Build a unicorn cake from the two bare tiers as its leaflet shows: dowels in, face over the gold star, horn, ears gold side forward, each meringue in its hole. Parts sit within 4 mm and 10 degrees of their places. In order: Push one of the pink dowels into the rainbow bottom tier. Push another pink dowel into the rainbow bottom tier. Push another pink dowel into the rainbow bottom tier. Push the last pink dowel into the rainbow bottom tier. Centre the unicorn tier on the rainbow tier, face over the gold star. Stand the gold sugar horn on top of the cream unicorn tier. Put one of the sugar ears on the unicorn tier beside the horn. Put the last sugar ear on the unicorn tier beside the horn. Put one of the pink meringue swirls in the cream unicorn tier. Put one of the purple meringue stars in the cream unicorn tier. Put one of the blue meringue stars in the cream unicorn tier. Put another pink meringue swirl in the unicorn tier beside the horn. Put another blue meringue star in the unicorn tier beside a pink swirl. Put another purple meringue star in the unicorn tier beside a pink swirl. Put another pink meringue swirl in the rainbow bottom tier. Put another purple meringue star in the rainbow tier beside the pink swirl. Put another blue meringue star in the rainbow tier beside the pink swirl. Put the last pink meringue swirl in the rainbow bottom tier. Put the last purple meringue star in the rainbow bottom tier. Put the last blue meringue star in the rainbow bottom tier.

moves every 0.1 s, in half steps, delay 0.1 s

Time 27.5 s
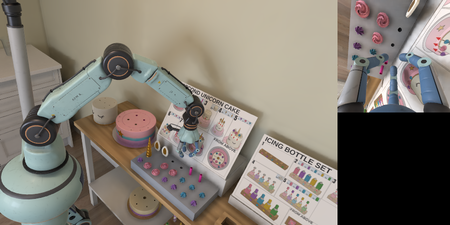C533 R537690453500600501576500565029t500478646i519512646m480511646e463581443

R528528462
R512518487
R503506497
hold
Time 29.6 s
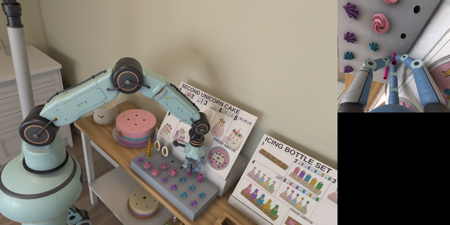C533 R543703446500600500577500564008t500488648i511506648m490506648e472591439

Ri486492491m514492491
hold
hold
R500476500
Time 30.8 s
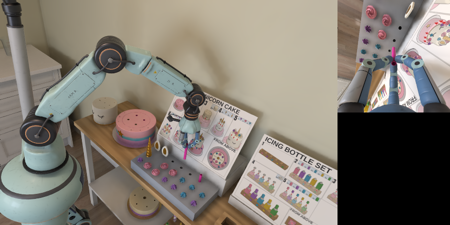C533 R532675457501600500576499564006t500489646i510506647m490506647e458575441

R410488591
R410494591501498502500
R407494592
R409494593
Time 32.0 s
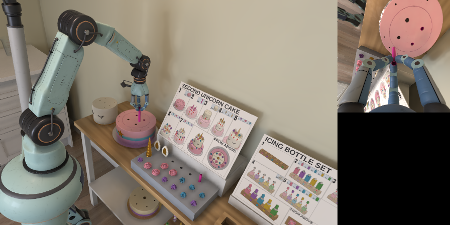C533 R473669516501600499574500567006t500489646i510506647m490506647e427560460

R420506583502498501500
R447522555
R474536526
R493528509
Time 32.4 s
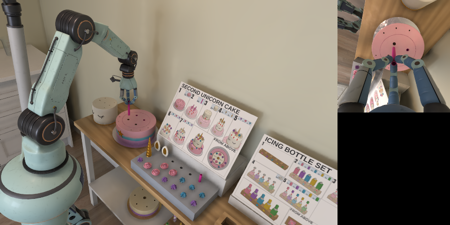C533 R459672531501600499573500568006t500489646i510506647m490506647e422562467

hold
hold
hold
R501516498
R501528498
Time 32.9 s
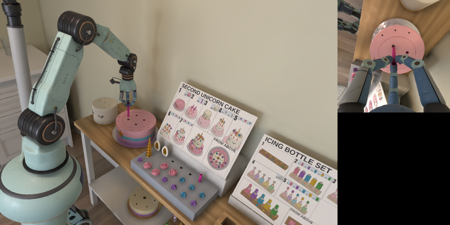C533 R458674531501600500573500568006t500489646i510506647m490506647e423563469

R501526498
R500514500
R501512498
R501512498
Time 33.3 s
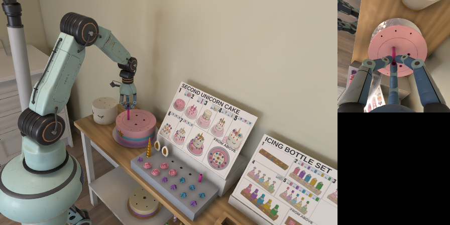C533 R458679531500600500573500568006t500489646i510506647m490506647e424565471

R500508500
hold
hold
hold
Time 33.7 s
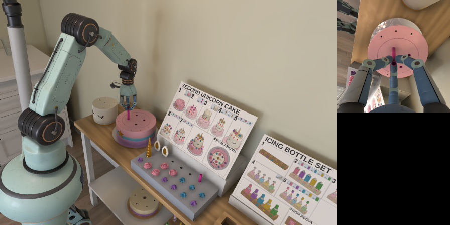C533 R458681531501600500573500568006t500489646i510506647m490506647e425565472

R500520500
R500540500
R500556500
R500562500
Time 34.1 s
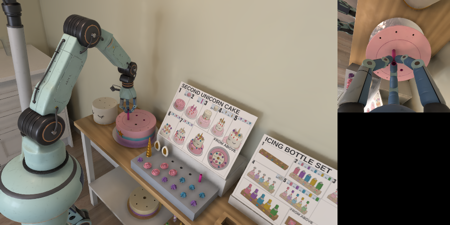C533 R458687531500600500573500568006t500489646i510506647m490506647e426567474

R500556500t500509495i486493491m514492491
R500540500t500507497i489495494m511494494
R500520500t500503499i496498498m504498498
R500506500t500499500i501501500m499501500
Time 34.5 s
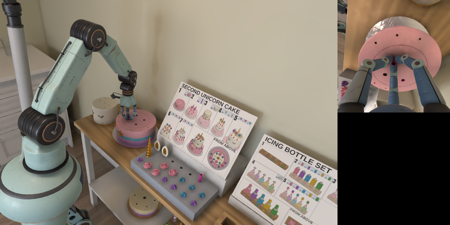C533 R458697531500600500573500568007t500489647i510506646m490506647e429572479

Rt500497500i503502500m497502500
Rt500495500i504502500m496502500
Rt500489500i509505500m491505500
Rt500489500i509505500m490506500
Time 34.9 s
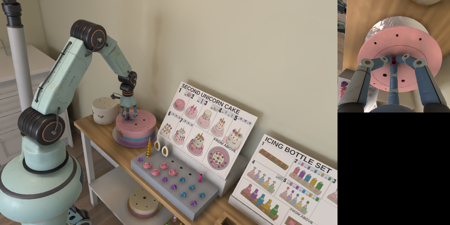C533 R458698531501600500573500568014t500485646i513508646m487507646e430572479

Rt500490500i508505500m491505500
Rt500494500i506503500m497501500
Rt500498500i501501500m501499500
Rt500506499i493496498m508496498
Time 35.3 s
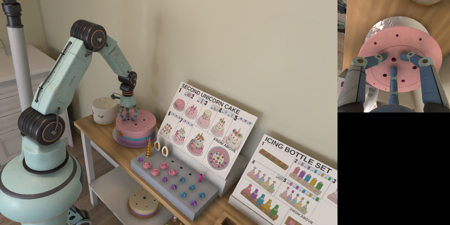C533 R458698531501600500573500568034t500474646i522513646m479512646e430572479

Rt500512497i487492495m513493495
Rt500512496i486492494m513493494
Rt500508497i490494496
Rt500494503i508505504m491505504
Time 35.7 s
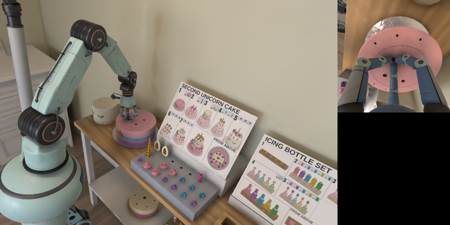C533 R458698531501600500573500568007t500486643i509505641m492505641e430572479

hold
Rt500493503
R501496498
R501478496t500498501
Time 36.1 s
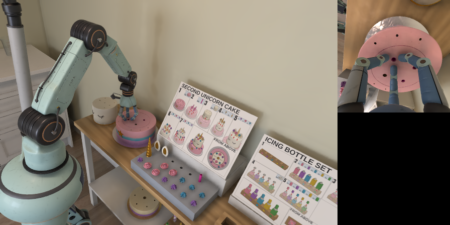C533 R458698531501600500573500568025t500479646i518510646m482510646e430572479

R509460490
R535460464
R564472437
R581484419499502502500
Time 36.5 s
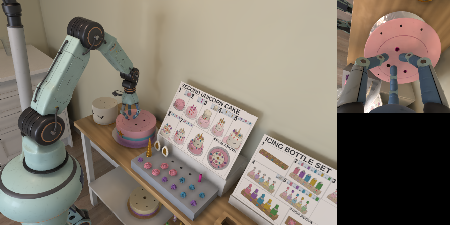C533 R463690526501600500573499568027t500478647i519511646m481511646e429569474

R589492413
R587498413
R587498413
R587496413499502498500
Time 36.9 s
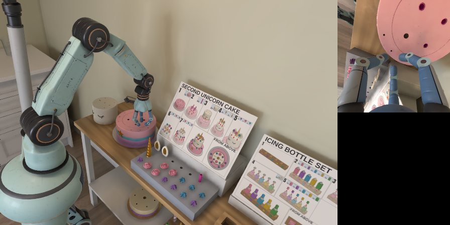C533 R482689507499600501574500567028t500478647i519511646m481511646e436567465

R587496413
R587498413498502499500
R590498411498502499500
R590498411
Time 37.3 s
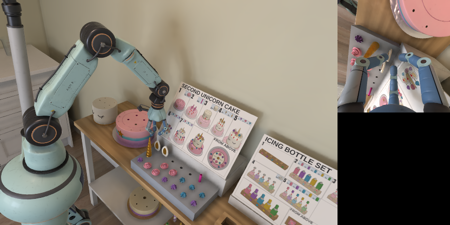C533 R501688488499600500575500566028t500478647i519511646m481511646e444568457

R590498411
R588498411498502499500
R590498411
R589498413
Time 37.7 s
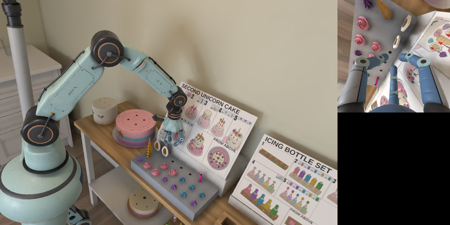C533 R520687468499600500576500566028t500478647i519511646m481511646e453572449

R587498413499502498500
R587498413
R587500415
R581510419500502500500
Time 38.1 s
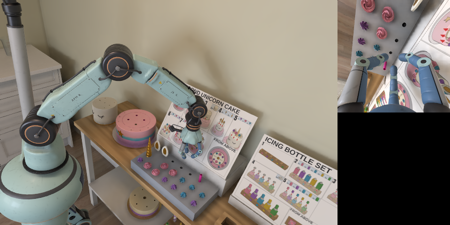C533 R539687449500600500576500565028t500478647i519511646m481511646e464581441

R573520427
R547534453
R520540481499500498500
R503526497
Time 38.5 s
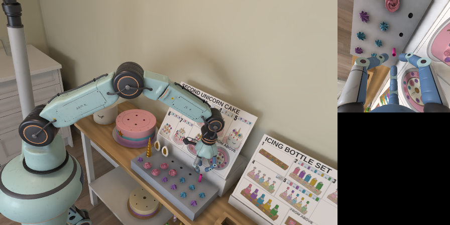C533 R552692436499600501577501564028t500478647i519511646m481511646e474593433

hold
hold
hold
R501520502t500504500i497498501m503498501
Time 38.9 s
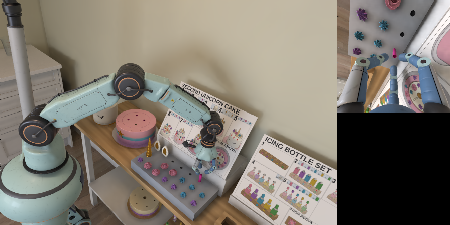C533 R552694436500600500576500564028t500478647i519511646m481511646e474594433

R503538503500498500500t500504498i497498499m503498499
R504544501500496500500t500503499i498499500m502499500
R502538501t500504499i496498498m504497498
R500522500t500498501i501501501m499500501
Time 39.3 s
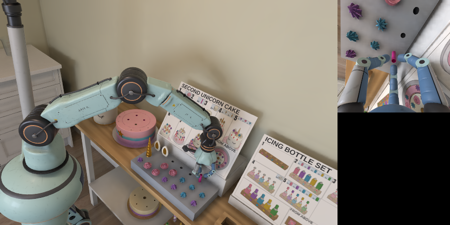C533 R553702436500600500575500566021t500482646i516509646m484509646e476598434

Rt500502499i496498498m505497498
Rt500499501i501500501m499501501
Rt500504501i498498501m503499501
Rt500503501m502499501
Rt500505500i496498500m504498500
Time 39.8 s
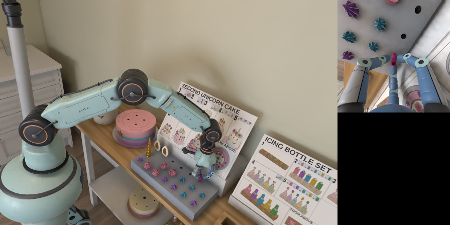C533 R553703436500600500575500566018t500483647i515508646m486508646e477599434

Rt500506500i495498500m505497500
Rt500505500i496498500
Rt500501499i499499499m501499499
Rt500504497i494496496m506496496
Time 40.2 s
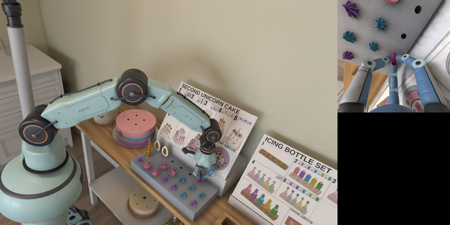C533 R553703436500600500575500566009t500488648i512507647m489506648e477599434

Rt500509495i489493493m511493493
Rt500511494i486492492m514492491
Rm513493492
hold
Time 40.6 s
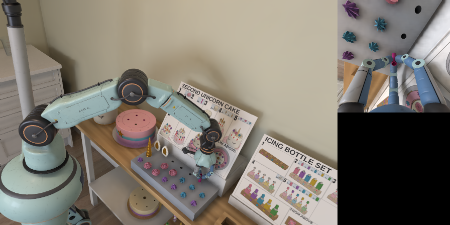C533 R553703436500600500575500566006t500489646i511506646m490505646e477599434

hold
R500476500
R500450500
R500430500
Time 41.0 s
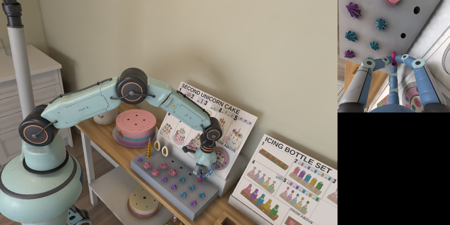C533 R553700436500600500575500566006t500489646i511506646m490506646e477598434

R495420505
R473418528
R447426555
R426448577
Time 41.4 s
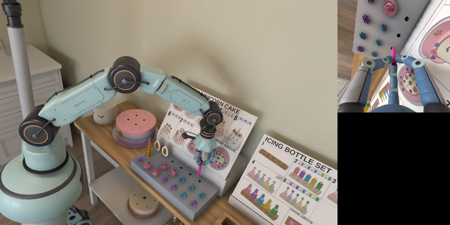C533 R549683440500600500575500566006t500489646i511506646m490506646e471589435

R415470586
R410480591500498500500
R412482589
R412480589
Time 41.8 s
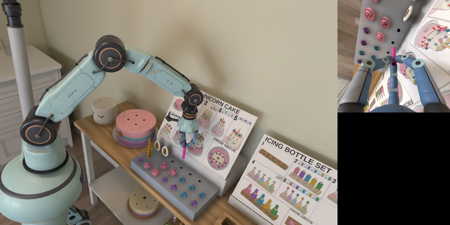C533 R530676459501600500575499566006t500489646i511506646m490506646e457574442

R410480591
R411482591501498502500
R411482591
R411482591
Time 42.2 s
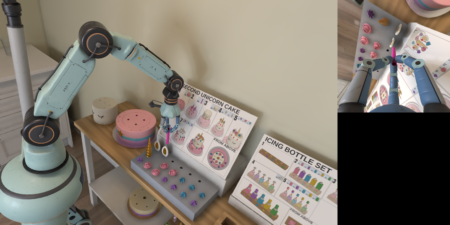C533 R511672479501600500574499567006t500489646i511506646m490506646e444566449

R411482591
R410482591
R409482593501498502500
R411480591
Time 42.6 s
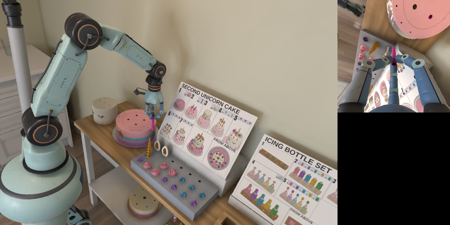C533 R492668498501600500574500567006t500489646i511506646m490506646e433561454

R412486589
R420506583
R435528569
R461542543t500509495i486494492
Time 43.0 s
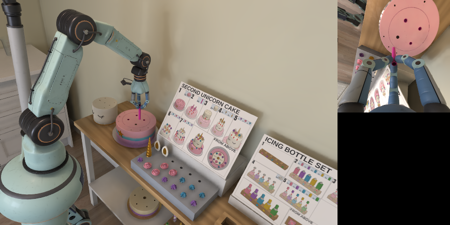C533 R474668517501600500574500568006t500489646i511506646m491506646e426560459

R484546518
R497530503
R500512500
R500500500500498500500
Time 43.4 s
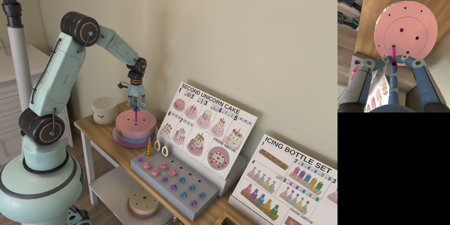C533 R470675521500600500574500568006t500489646i511506646m490506646e427562464

R500500500
R500502500
R500514500
R502526501
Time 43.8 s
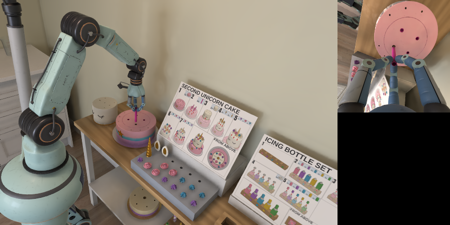C533 R470675521500600500573500568006t500489646i511506646m490506646e427563465

R502524501
R500514500
R498512499
R500512500
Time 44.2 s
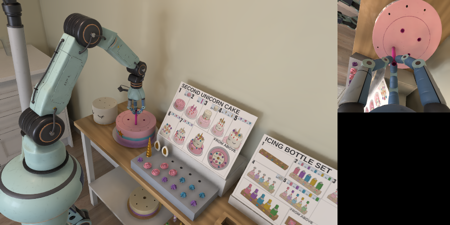C533 R470680521500600500573500568006t500489646i511506646m490506646e429564466

R502508501
hold
hold
hold
R498518499
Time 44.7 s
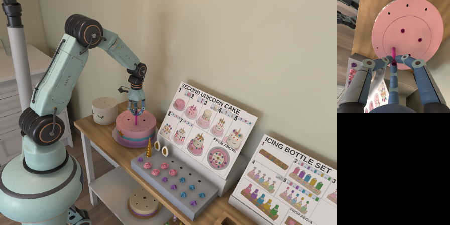C533 R470681521500600500573500568006t500489646i511506646m490506646e429565467

R498538499
R500556500
R500564500
R498556499
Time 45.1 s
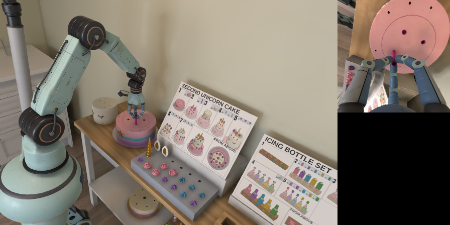C533 R470688521500600500573500568006t500489646i511506646m490506646e432567470

R498540499t500507497i490495494m510495494
R501522498t500502499i496498498m504498498
Rt500499500i501501500m499500500
Rt500497500i503502500m497502500
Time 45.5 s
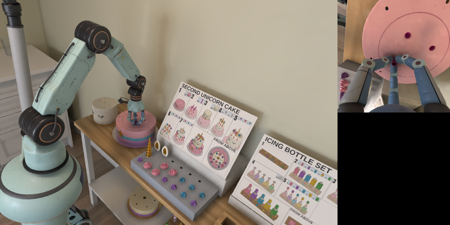C533 R470698520500600500573500568007t500489646i511506646m490506646e435571474

Rt500495500i504502500m496502500
Rt500490500i508505500m491505500
Ri505503500m493504500
hold
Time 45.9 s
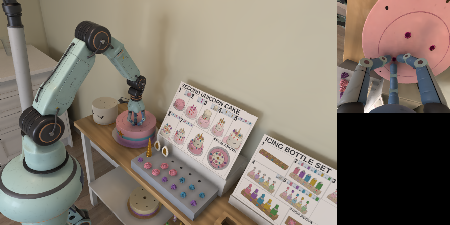C533 R470698520500600500573500568018t500483646i516509646m485508646e435571474

Ri501501501
hold
hold
R489486509500494500500t500504499i495497498m505497498
R477472521500484500500t500501500i501500500m500500501
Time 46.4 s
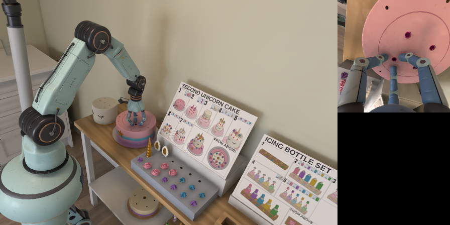C533 R470698520500600500573500568028t500478646i518511646m481511646e435571474

R453466541500464500500
R429468561500446500500t500498501m498501501
R416470574500436500500
R411470579500432500500
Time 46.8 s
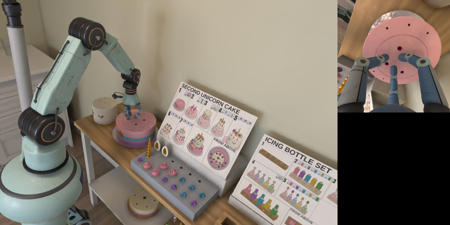C533 R461691529501600500554500584027t500479646i519510646m481511647e429569475

R411470577499434502500
R411470577499434502500
R410470576499432502500
R411470577501432502500
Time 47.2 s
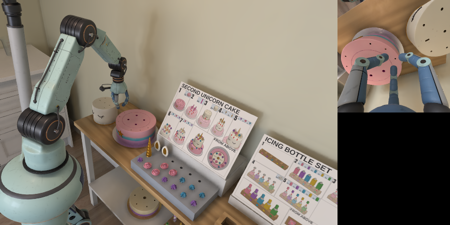C533 R441684546501600499506501600027t500478647i519510646m481511647e419569481

R414472575501434502500
R421474567500440500500
R440482551500456500500
R461492535502472501500
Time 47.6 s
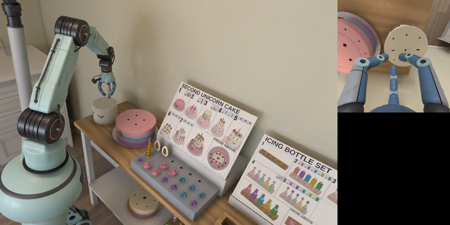C533 R423678561501600499458501591027t500478647i519510646m481511647e411572488

R482498518501484502500
R495500505
hold
hold
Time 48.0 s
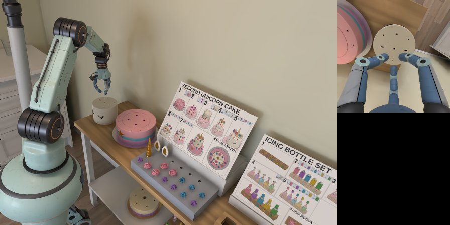C533 R417677566500600500446500584027t500478647i519510646m481511647e409574491

Ri501501500
Rt500487504i512507504m488507504
Rt500459504i536522504m467519505
Rt500433491i556533494m439535491
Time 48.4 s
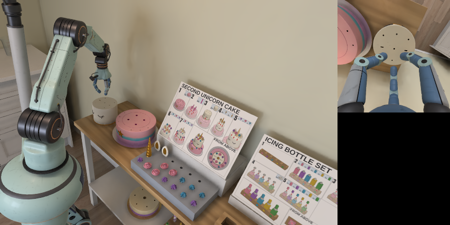C533 R417677566500600500446500584044t500469650i526515649m474515649e409574490

Rt500434479i555532484m440535481
Rt500456478m457525478
Rt500479486i524514483m479512484
hold
